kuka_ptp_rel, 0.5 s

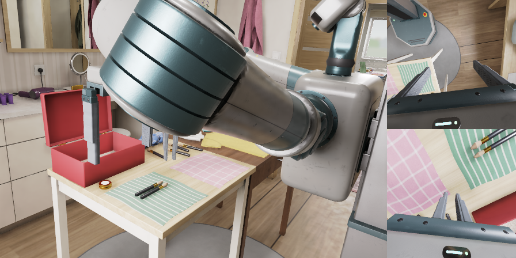R joints 102 14 -117 90 -77 66 -72, 617 -23 55, 0 1 -100, 61 79 0, 23. L joints 16 109 7 129 119 -96 38, 338 467 303, 1 0 -100, 1 100 0, 128. Torso joints 646. Base. Camera -111 859 534, 55 -78 -30, -80 -59 7

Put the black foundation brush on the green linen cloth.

R: PTP_REL {A1 -1.75, A2 6.41, A3 1.43, A4 -3.70, A5 -0.84, A6 2.77, A7 -28.57}
R: GRIP(25.8)
L: PTP_REL {A1 0.09, A2 -0.06, A3 -0.08, A4 -0.02, A5 -0.03, A6 -0.06, A7 -0.03}
